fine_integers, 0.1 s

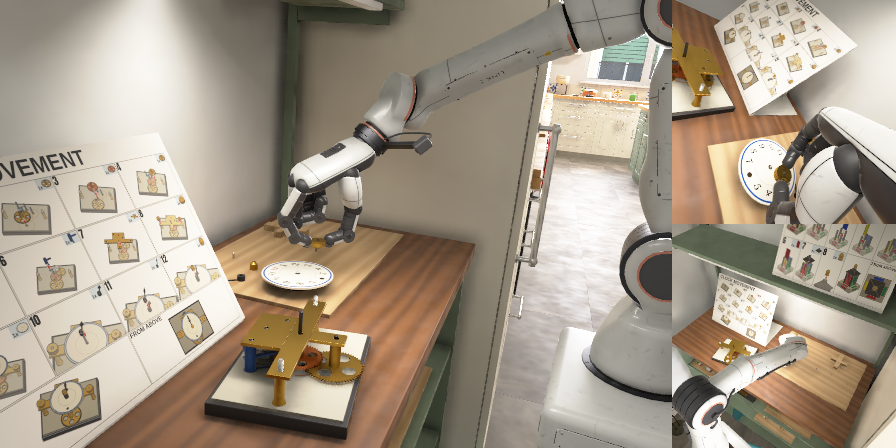R 597 119 74, 6 3 -100, 69 72 6, 10, tips 24 44 154, 25 87 157, 9 63 93, -14 59 82, -31 58 75. Camera 185 930 390, 40 -87 -29, -90 -44 7
59678,11934,7423,11521,28744,798,997,2426,4379,15445,2497,8669,15658,926,6343,9273,-1417,5948,8238,-3056,5837,7487

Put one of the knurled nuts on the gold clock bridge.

57376,17858,8263,9030,29792,1072,0,2454,4731,15336,2501,8294,15516,925,6330,9133,-1439,5979,8164,-2989,5839,7483
